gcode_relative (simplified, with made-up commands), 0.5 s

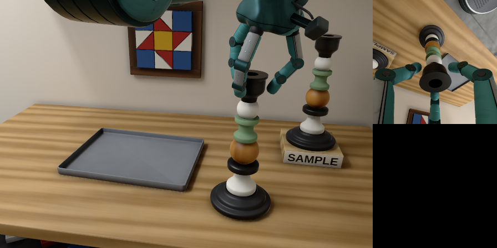R 666 -137 1093, 9 19 -98, -30 94 15, 57, tips 0 -37 153, 32 19 152, -31 18 152. Base. Camera 129 -210 1249, 87 30 -40, 33 -94 1

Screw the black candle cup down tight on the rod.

G91 G1 X0.6 Y-0.7 Z-0.1 A-0.2 B-0.4 C3.2 S57.1
